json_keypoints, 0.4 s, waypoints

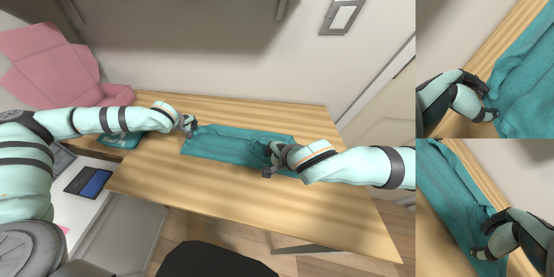R 461 -90 36, 6 1 -100, 98 21 6, 34, tips 12 16 104, 18 63 105, 3 63 106. L 534 211 28, 8 -3 -100, -99 9 -9, 34, tips 12 -16 104, 18 -63 105, 3 -63 106. Base. Camera 178 23 442, 62 21 -76, 26 -96 -5
{"right": {"points": [453.2, -91.8, 155.5, 434.3, -96.0, 34.1, 487.1, -84.9, 37.5], "thumb": [12.1, 16.1, 104.5], "index": [17.7, 62.7, 105.3], "middle": [3.2, 62.9, 105.5]}, "left": {"points": [524.4, 214.5, 147.7, 507.7, 213.6, 25.8, 561.3, 208.6, 30.5], "thumb": [12.1, -16.3, 104.4], "index": [18.0, -63.0, 105.2], "middle": [3.3, -62.8, 105.5]}, "base": [0.0, 0.0, 0.000]}

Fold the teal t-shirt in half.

{"right": {"points": [445.6, -91.9, 158.8, 422.2, -98.8, 38.1, 475.6, -83.9, 39.6], "thumb": [12.3, 15.8, 104.5], "index": [17.7, 62.9, 105.3], "middle": [3.2, 63.6, 105.5]}, "left": {"points": [517.1, 213.7, 150.8, 494.8, 216.8, 29.6, 549.9, 208.1, 32.1], "thumb": [13.2, -14.5, 104.4], "index": [17.9, -63.3, 105.1], "middle": [3.3, -63.5, 105.5]}}
